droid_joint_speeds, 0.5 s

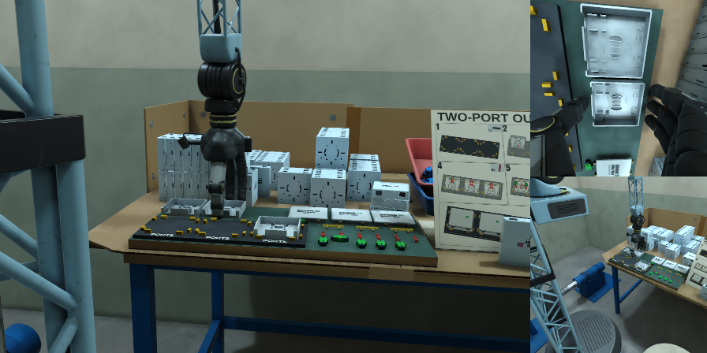R joints -16 75 0 99 13 3 -18, 640 166 46, 5 3 -100, 93 36 6, 101, tips 0 -64 176, 30 61 179, 0 61 178, -30 61 178. Torso joints 798. Base. Camera -257 -421 339, 86 46 -21, 47 -88 1

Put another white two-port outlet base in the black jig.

[0.00, 0.00, 0.00, 0.00, 0.00, 0.00, 0.00, 0.40, 0.000, 0.011, 0.000, 0.000, -0.008, 0.000, 0.000, -0.008, 0.000, 0.000, -0.013, 0.000, 0.000, 0.000, 0.000, 0.000]
